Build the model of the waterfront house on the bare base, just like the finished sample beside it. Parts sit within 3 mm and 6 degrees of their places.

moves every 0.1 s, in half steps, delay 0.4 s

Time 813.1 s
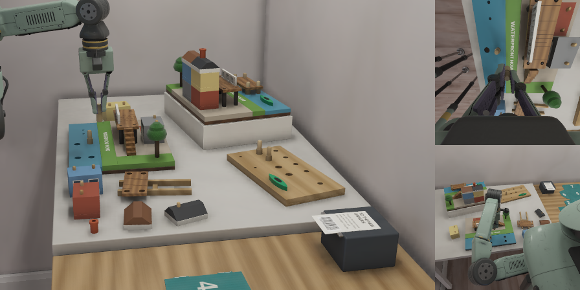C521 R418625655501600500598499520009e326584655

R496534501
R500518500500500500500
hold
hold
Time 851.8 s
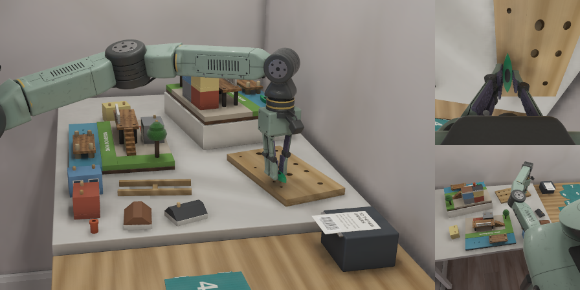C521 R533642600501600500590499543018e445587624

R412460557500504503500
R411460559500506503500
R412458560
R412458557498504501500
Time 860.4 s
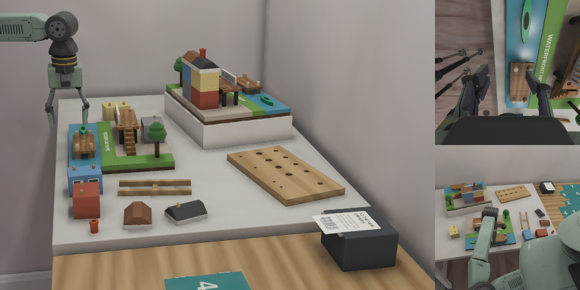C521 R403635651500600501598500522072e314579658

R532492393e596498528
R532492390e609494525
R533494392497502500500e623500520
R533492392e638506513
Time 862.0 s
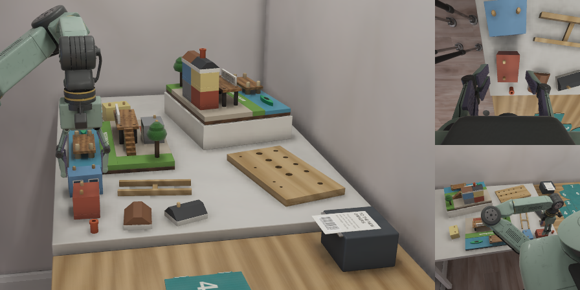C521 R428634570500600500598500519072e401578656

hold
hold
R498512501500502500500
R500524503
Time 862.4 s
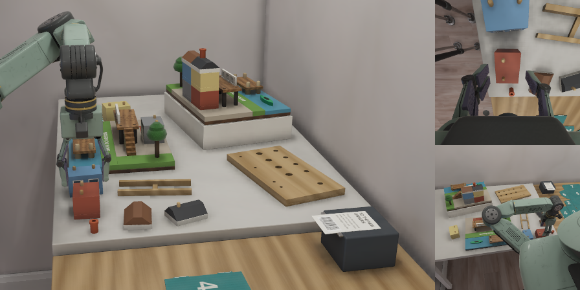C521 R429636570500600500598500519072e401579656

R500528503500502500500
R500526500
R499516498
R500506500500500500476
hold
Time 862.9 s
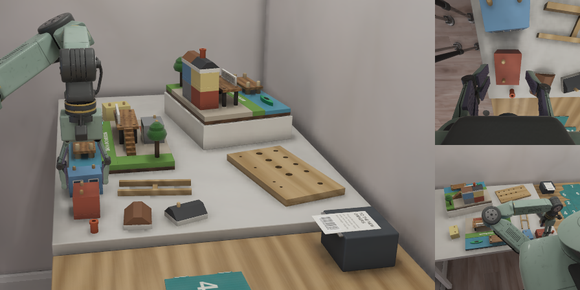C521 R429640570500600500598500518072e402581657

hold
hold
hold
hold
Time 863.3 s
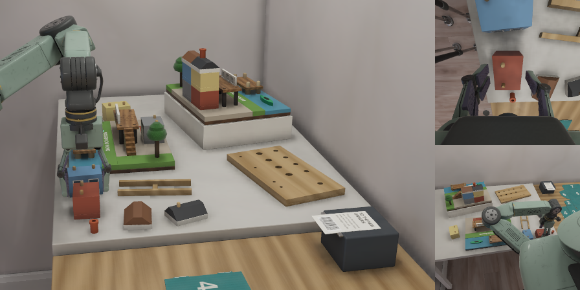C521 R428643570500600500599500517070e402582657

hold
hold
R500498500500500500490
R500486500
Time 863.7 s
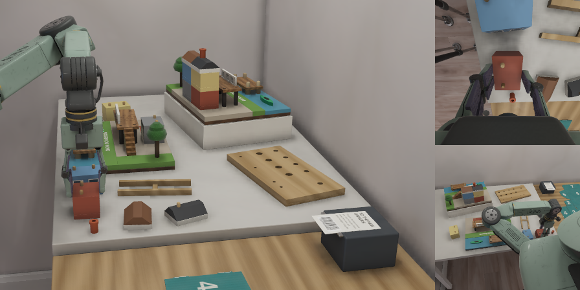C521 R428643570500600500599500517054e402582657

R500470500
R503446503500498500500
R504428510500492500500
R506430532500476500500
R510446552500460500500
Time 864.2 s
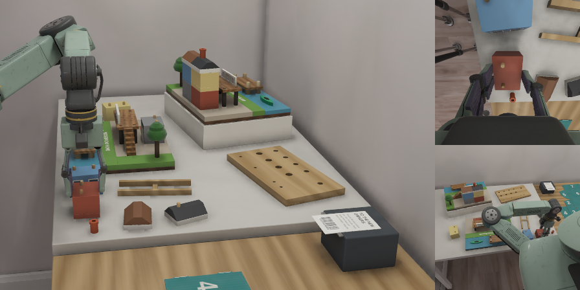C521 R428641570500600500599500517054e401581657

R513460570500446500500
R517466583501436502500
R518472588501432502500
R520472591503430500500
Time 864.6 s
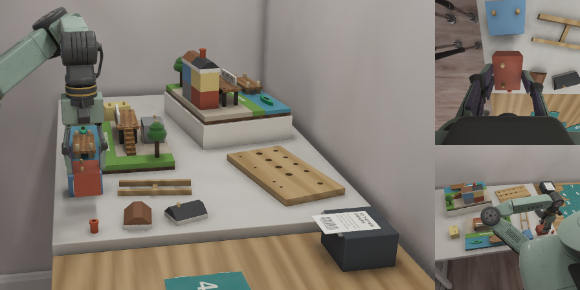C521 R429627574500600499596500529054e393575659

R519472589502430499500
R519470589502430499500
R518472591500430500500
R518476588500432500500e452486499
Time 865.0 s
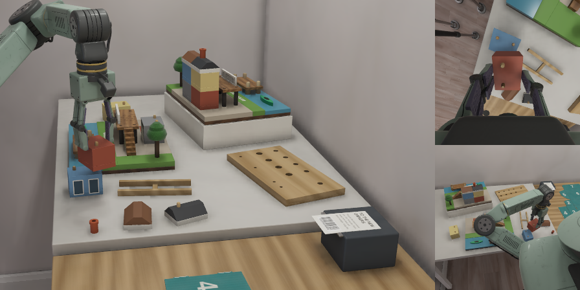C521 R433620592499600499572501569054e376572664

R518480588503432500500e470508508
R518484588503432500500e477510507
R518488588502432499500e476502503
R519490589502432499500e485514507
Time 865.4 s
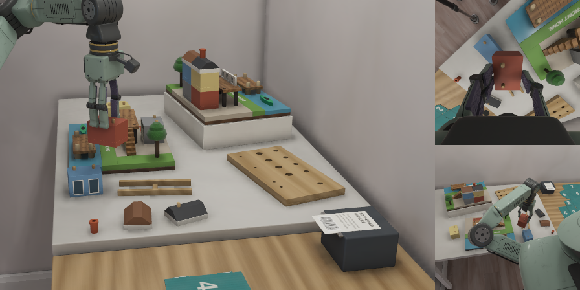C521 R436614611500600499528501596054e363569664

R519494586500432500500e491512505
R521500588500432500500e492498499
R519502589503432500500
R519504589503432500500
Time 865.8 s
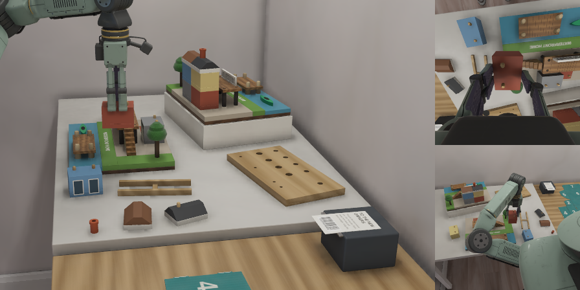C521 R440611631500600500477500597054e359571666

R518508588502432499500e507518508
R519510589502430499500e512526511
R519512589500430500500
R519510586500432500500
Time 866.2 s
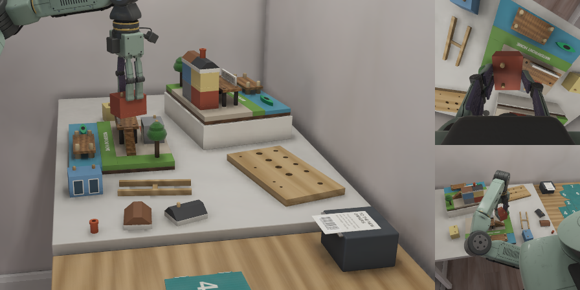C521 R444611650500600500433500574054e357570665

R519510586502432499500
R519512584503436500500
R516522571503446500500
R513534555502456499500
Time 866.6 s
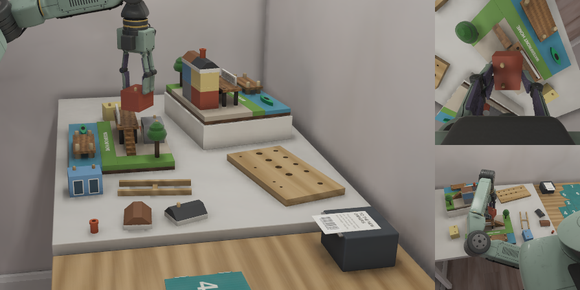C521 R447613669499600499405500531054e360573666

R508556533502474499500
R506570513502490499500
R504562502
R502540499
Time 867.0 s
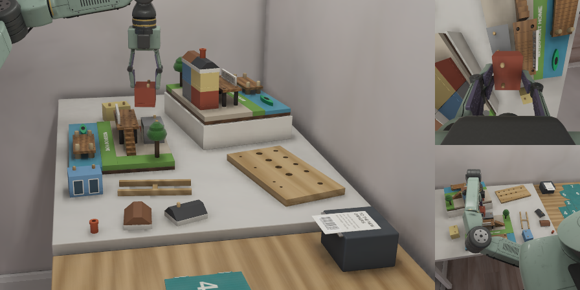C521 R450617686499600499401499487054e364574667

R499518498
hold
hold
hold
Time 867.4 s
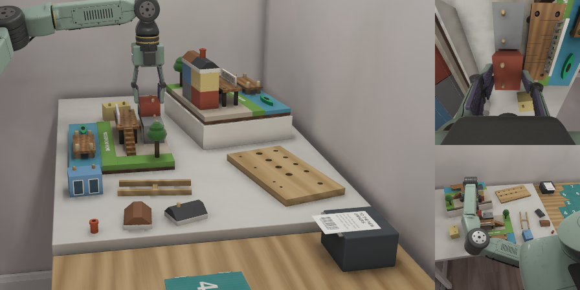C521 R451630689500600500402500478054e364579669

hold
R500500497
R500504494
R502506493500502500500
R502508496
R500510497
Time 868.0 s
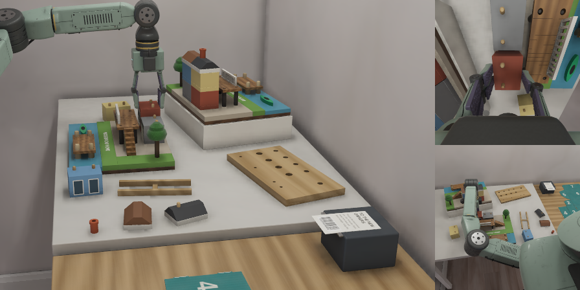C521 R451632688500600500402500479054e363580669

R499512498
R500512500
R500512500
R500510500
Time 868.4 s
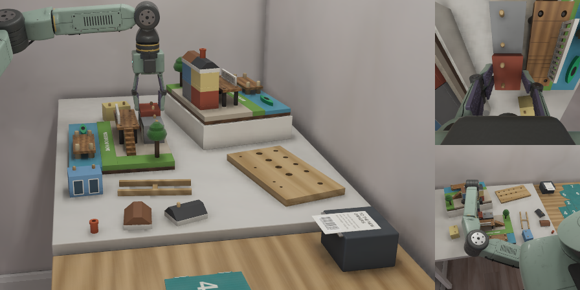C521 R451633687500600500402500480054e363580669

R500510500
hold
R500502500
hold
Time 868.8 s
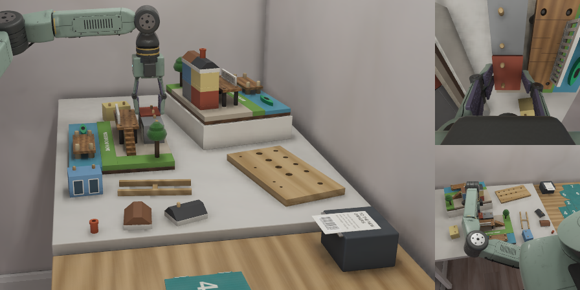C521 R451636687500600500402500480054e363581669

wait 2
R500504500500500500510
R500504500500500500503
R500498500
R500484500
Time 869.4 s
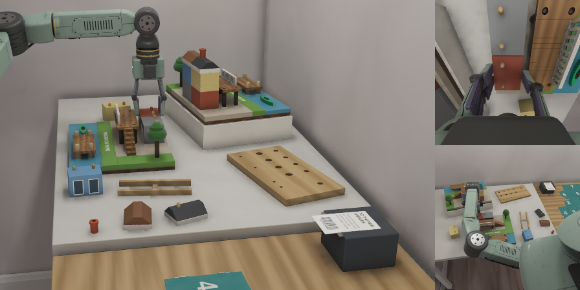C521 R451637687500600500402500480054e363582669

R499468496500502500515
R497456487500506500500
R489452469500514500500
R480462440500528500500
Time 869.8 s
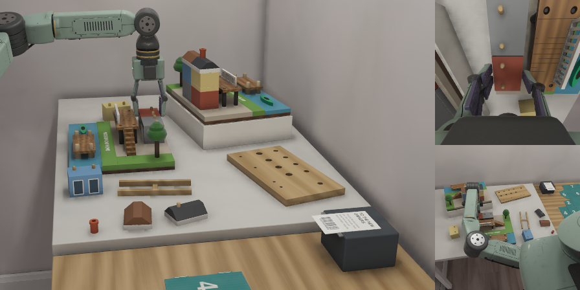C521 R451637687500600500402500480057e363581669

R472474416500540500500
R469488406500544500500e466498500
R468496398498548501500
R466502397498550501500
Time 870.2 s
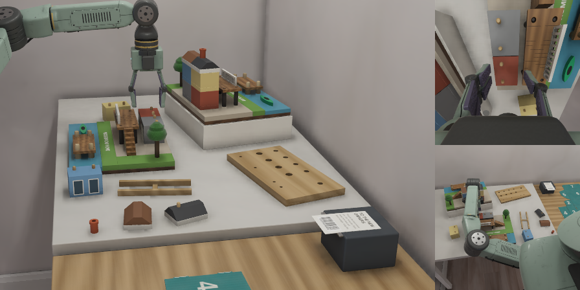C521 R450628683500600500401500487072e360577668

R464502394498550501500
R465502395498548501500
R467502394498550501500
R468502398498550501500
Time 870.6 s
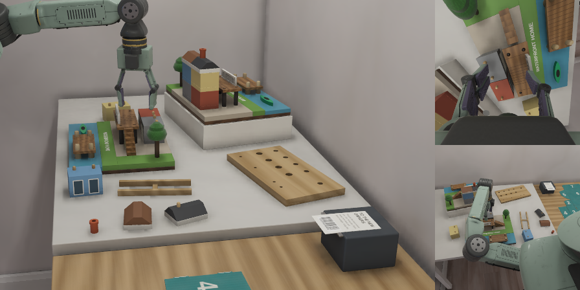C521 R444625662501600501402500520072e353576668

R467500394498550501500
R467500394498548501500
R466502397498548501500e530508504
R467502394497550503500
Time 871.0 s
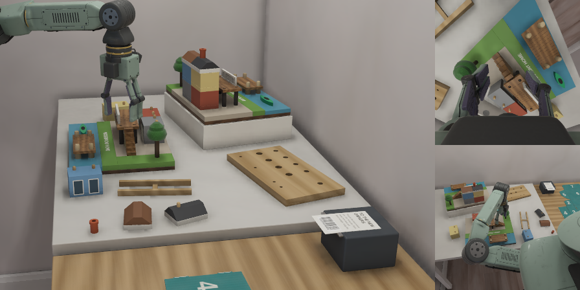C521 R437625640501600501416500554072e351576668

R466504397497550503500
R469512400498548501500
R474524412498542501500
R481538435497530500500
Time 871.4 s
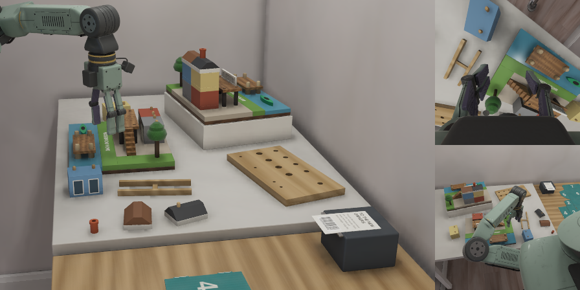C521 R430626618501600501440499580072e357577668

R487544461497518500500
R496540483
R498528494498502501500
hold
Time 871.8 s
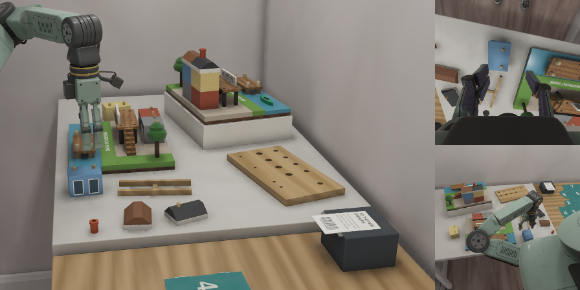C521 R424629599500600501469499595072e367577667

R500502500
hold
hold
hold
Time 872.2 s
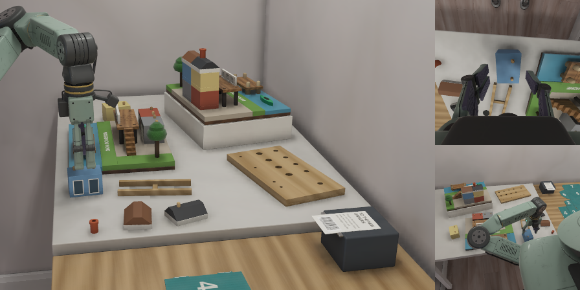C521 R423636595500600500474500596072e369579668

R501510502
R501520504
R501534504
R500544503
R500540500
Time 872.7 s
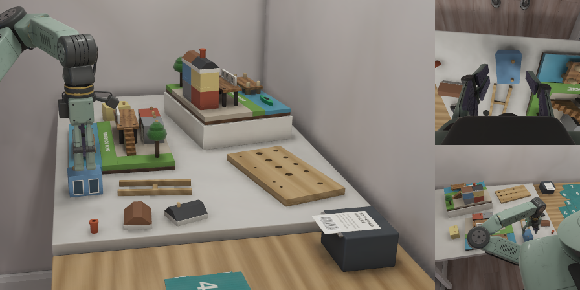C521 R423637595500600500473500596072e369579668

R500528500
hold
R500504500500500500475
hold
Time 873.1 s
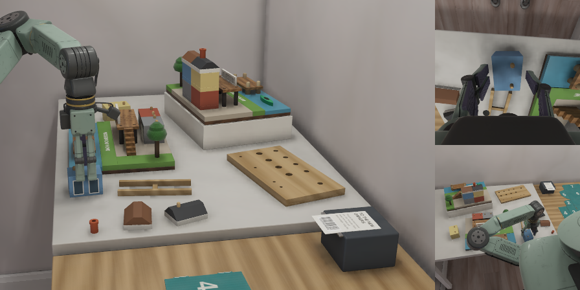C521 R423645596499600500473500596072e370582669

hold
hold
hold
hold
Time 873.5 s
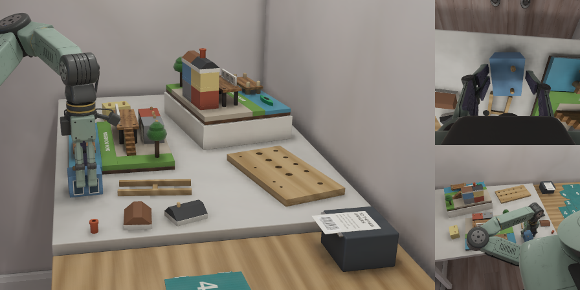C521 R423647596500600500473500596066e370583669

hold
hold
R500498500500500500490
R500486500
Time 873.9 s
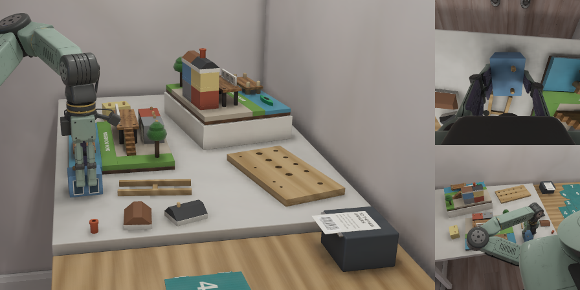C521 R423647596500600500473500596054e370583669

R500472500
R501446504500502500500
R506426513500508500500e489486496
R516416531500520500500e486498502
R525422553500534500500
R534442573500548500500
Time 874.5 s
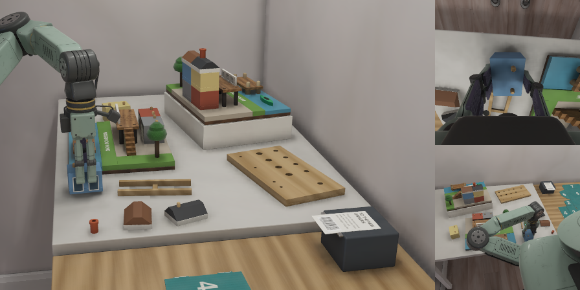C521 R423643596500600500474500596054e369580668

R541464587501556502500e473504505
R546478595501562502500e465482499
R545482601502564499500e473492499
R546486603502564499500e482496500
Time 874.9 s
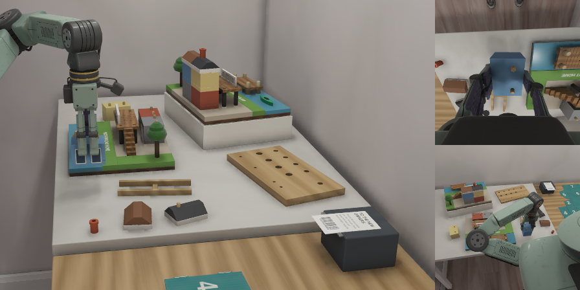C521 R427626604500600499492501600054e365583670

R545490598502564499500e494498500
R547488597502564499500e500490497
R548488601502566499500e507498499
R545488598502564499500e513494497
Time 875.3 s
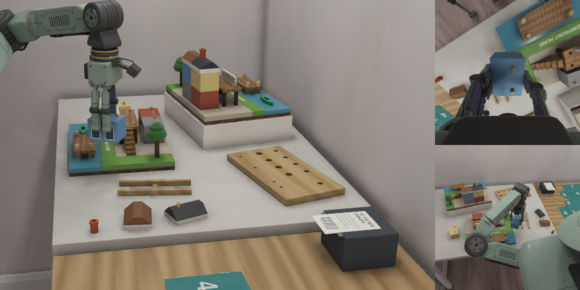C521 R436621624500600499536501593054e360581669

R547488600502564499500e520492496
R546490595503562497500e527498498
R541498587503556497500e531510499
R532510568503544500500e521502497
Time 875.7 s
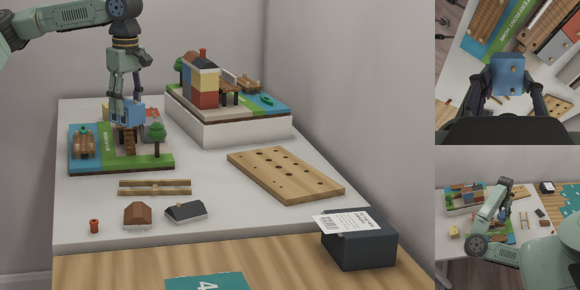C521 R445619645499600499575501567054e362581669

R521520543503528500500e509490495
R510524521502514499500e502494499
R504526507
R501516502
